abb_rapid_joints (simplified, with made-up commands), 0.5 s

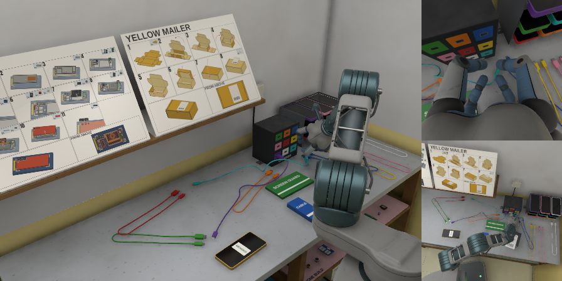R joints 15 65 41 96 -28 7 105, 475 -550 93, 55 -41 -72, -83 -26 -49, 33, tips 0 -26 158, 25 0 157, 0 26 157, -26 0 157. Torso joints 578. Base. Camera 37 814 854, 48 -74 -47, -85 -53 -1
MoveAbsJ [14.7,64.9,41.3,96.2,-28.3,6.8,104.7], v10, fine, tool0;
g_MoveTo 32.6;
Set_thumb [0.0,-25.6,157.6];
Set_index [25.5,0.0,157.1];
Set_middle [0.0,26.0,157.3];
Set_ring [-25.7,0.0,157.3];
Set_torso [578.0];
Set_base [0.0,0.0,0.0];

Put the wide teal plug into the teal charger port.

MoveAbsJ [19.9,51.8,48.4,81.3,-16.1,22.1,114.8], v150, fine, tool0;
g_MoveTo 32.8;
Set_thumb [0.0,-26.1,157.7];
Set_index [25.6,0.0,157.1];
Set_ring [-26.2,0.0,157.3];
Set_base [0.1,0.0,0.0];
